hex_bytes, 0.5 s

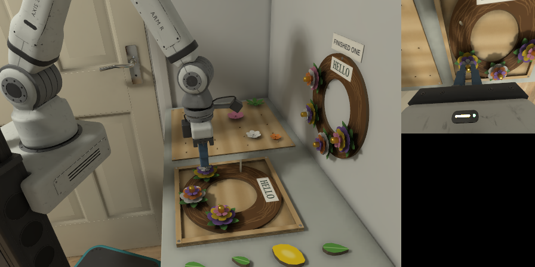R -26 437 631, 1 100 0, 9 0 -100, 13. Base. Camera 499, -4 50 87, 100 8 0

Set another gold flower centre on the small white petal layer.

8057FF84A800800800FFE800800800
